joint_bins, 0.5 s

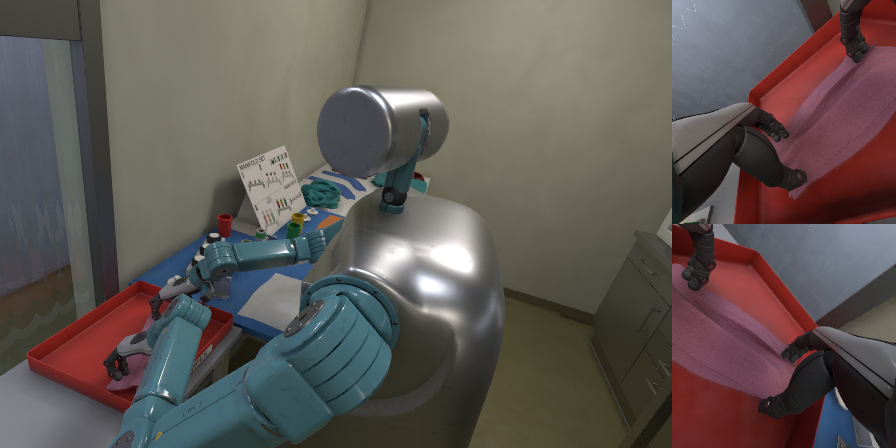R joints 41 28 -57 94 21 -66 43, 514 -122 21, -1 -1 -100, 98 21 -1, 73, tips 15 5 124, 21 90 126, 4 95 125. L joints 42 16 -68 97 5 -89 78, 467 55 20, 0 0 -100, -98 -21 0, 58, tips 15 -11 125, 21 -82 126, 4 -87 125. Torso joints 382. Base. Camera 1 558 724, 19 -89 -41, -94 -29 17

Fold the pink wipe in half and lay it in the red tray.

126 129 128 131 127 128 129 186 128 128 128 128 127 128 128 124 128 129 129 124 130 129 127 132 56 127 128 127 128 133 127 128 136 127 128 128 128 128
